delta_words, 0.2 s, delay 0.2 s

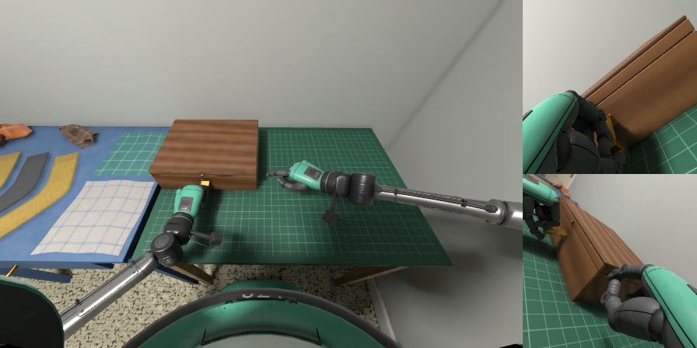R 76 464 314, -36 89 27, -72 -45 53, 0, tips 33 78 94, 29 110 122, 5 40 64, -10 38 59, -22 38 55. L -188 506 307, 2 79 62, -4 62 -79, 0, tips 16 -31 124, 19 -33 89, 5 -40 64, -10 -38 59, -22 -38 55. Base. Head 0 48. Camera 546, 0 79 61, 100 0 0

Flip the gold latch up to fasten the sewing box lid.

R right 0t500500501m500500500r500500500l500500500 L up 9 away 1t502494499i500503495m500500500r500500500l500500500
